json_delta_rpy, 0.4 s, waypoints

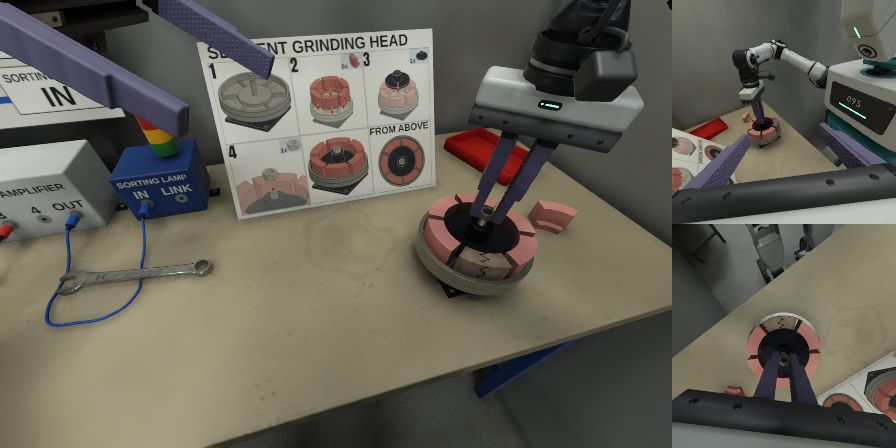R 418 -234 970, 0 0 -100, 54 84 0, 18. L 408 76 1144, -30 -85 -42, -95 32 3, 128. Base. Head -3 46. Camera 151 -5 1228, 70 -4 -72, -6 -100 0

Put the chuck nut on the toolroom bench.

{"right": {"position": {"x": -1.9, "y": 0.1, "z": 0.0}, "rotation": {"roll": 0.0, "pitch": 0.1, "yaw": -0.2}, "grip": 0.00}, "left": {"position": {"x": -0.2, "y": 0.1, "z": 0.1}}, "base": {"forward": 0.1, "left": -0.1, "turn_left": 0.0}, "head": {"pan": -0.1, "tilt": 0.0}}
